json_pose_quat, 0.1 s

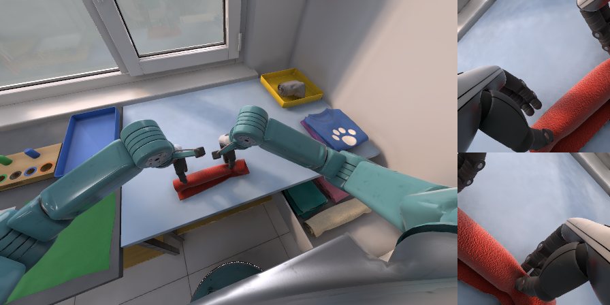R 482 -128 734, -23 4 -97, 97 6 -22, 6, tips 16 28 125, 21 49 125, 3 48 126. L 474 22 756, -27 -4 -96, -96 4 27, 32, tips 15 -23 124, 21 -70 125, 5 -70 125. Base. Head -20 54. Camera 202 -25 1205, 55 -20 -81, -34 -94 0
{"right": {"position": [0.482, -0.128, 0.734], "rotation": [0.096, -0.684, -0.721, 0.063], "gripper": 0.006, "thumb": [0.016, 0.028, 0.125], "index": [0.021, 0.049, 0.125], "middle": [0.003, 0.048, 0.126]}, "left": {"position": [0.474, 0.022, 0.756], "rotation": [0.112, 0.687, -0.714, -0.082], "gripper": 0.032, "thumb": [0.015, -0.023, 0.124], "index": [0.021, -0.070, 0.125], "middle": [0.005, -0.070, 0.125]}, "base": [0.000, 0.000, 0.000], "head": [-0.351, 0.951]}

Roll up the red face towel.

{"right": {"position": [0.481, -0.128, 0.732], "rotation": [0.097, -0.684, -0.720, 0.064], "gripper": 0.000, "thumb": [0.016, 0.045, 0.120], "index": [0.020, 0.039, 0.121], "middle": [0.004, 0.042, 0.123]}, "left": {"position": [0.475, 0.022, 0.755], "rotation": [0.114, 0.687, -0.713, -0.083], "thumb": [0.015, -0.022, 0.124]}}
